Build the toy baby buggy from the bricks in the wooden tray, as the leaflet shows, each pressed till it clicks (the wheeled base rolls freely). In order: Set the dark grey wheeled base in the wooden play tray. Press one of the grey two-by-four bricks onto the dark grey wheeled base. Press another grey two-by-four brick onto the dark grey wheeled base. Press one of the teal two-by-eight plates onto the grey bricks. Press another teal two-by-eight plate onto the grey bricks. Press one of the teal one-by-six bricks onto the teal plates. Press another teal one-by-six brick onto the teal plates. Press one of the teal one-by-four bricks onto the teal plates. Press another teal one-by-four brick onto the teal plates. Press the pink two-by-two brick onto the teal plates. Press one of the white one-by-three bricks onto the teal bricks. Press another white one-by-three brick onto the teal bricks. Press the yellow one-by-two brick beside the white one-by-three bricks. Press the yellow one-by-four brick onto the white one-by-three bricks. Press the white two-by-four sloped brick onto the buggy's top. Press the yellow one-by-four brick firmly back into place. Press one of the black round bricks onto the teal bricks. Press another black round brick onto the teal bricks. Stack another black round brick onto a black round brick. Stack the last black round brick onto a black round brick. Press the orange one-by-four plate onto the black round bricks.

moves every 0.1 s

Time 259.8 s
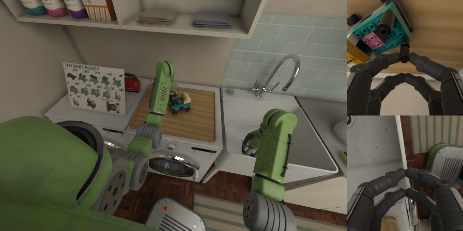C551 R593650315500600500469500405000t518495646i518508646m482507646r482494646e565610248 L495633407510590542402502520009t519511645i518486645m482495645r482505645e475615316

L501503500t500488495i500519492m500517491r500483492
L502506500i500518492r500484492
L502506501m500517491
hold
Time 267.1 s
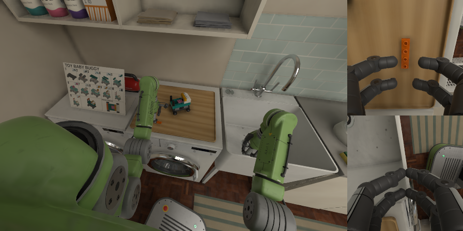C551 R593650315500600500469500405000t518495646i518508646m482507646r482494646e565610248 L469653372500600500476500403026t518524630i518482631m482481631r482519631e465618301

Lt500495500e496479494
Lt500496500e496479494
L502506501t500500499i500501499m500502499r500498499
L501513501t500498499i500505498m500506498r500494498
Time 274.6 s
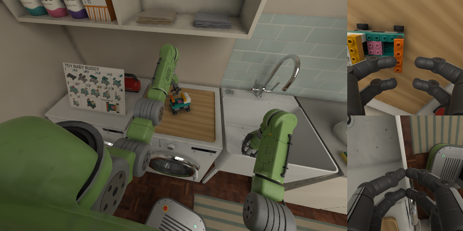C551 R593650315500600500469500405000t518495646i518508646m482507646r482494646e564610248 L491628397499600501406500466028t518522631i518479631m482479631r482521631e477588326

L460491486t500515504i500483505m500483505r500517505
L458501485t500514510i500483512m500484512r500514510
L464506487t500513514i500486513m500487513r500511512
L475506491m500492509r500509509
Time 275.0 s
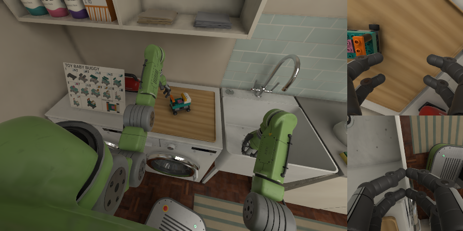C551 R593650315500600500469500405000t518495646i518508646m482507646r482494646e565610248 L475627392500600501406500465067t518541643i518458643m482459643r482539642e470589320

L487504496r500505505
Lt500501501
hold
Le495493496
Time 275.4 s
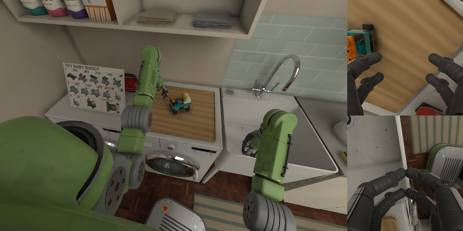C551 R593650315500600500469500405000t518495646i518508646m482507646r482494646e565610248 L473628391499600500406499465070t518543646i518457645m482457645r482543645e468590318

hold
hold
hold
hold
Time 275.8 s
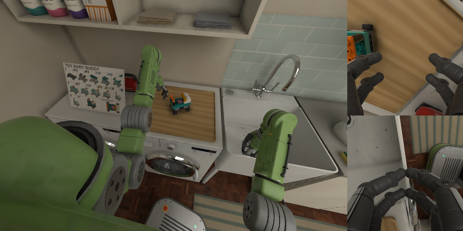C551 R593650315500600500469500405000t518495646i518508646m482507646r482494646e565610248 L473628391499600500406499465070t518543645i518457645m482457645r482543645e468589318

hold
hold
hold
hold
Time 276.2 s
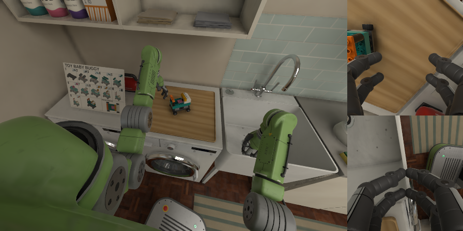C551 R593650315500600500469500405000t518495646i518508646m482507646r482494646e565610248 L473628391499600500406499466070t518543645i518457645m482457645r482543645e468589318

hold
hold
hold
hold
hold
hold
hold
Ri500496498
hold
hold
Ri500496499
hold
hold
hold
hold
hold
hold
hold
hold
hold
hold
hold
hold
Ri500497498
hold
hold
hold
hold
hold
hold
hold
hold
Ri500496499
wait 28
Rr500503498
hold
hold
hold
hold
hold
hold
hold
hold
hold
hold
hold
hold
hold
hold
hold
hold
Rr500504499
hold
hold
hold
hold
hold
hold
hold
hold
hold
hold
hold
hold
hold
hold
hold
hold
hold
hold
hold
hold
hold
hold
hold
hold
Ri500497498
hold
hold
Ri500497499
hold
hold
hold
Ri500496499
hold
hold
hold
hold
hold
hold
hold
hold
hold
Rr500503498
hold
hold
hold
hold
hold
hold
hold
hold
hold
hold
hold
hold
hold
hold
Rr500504499
done
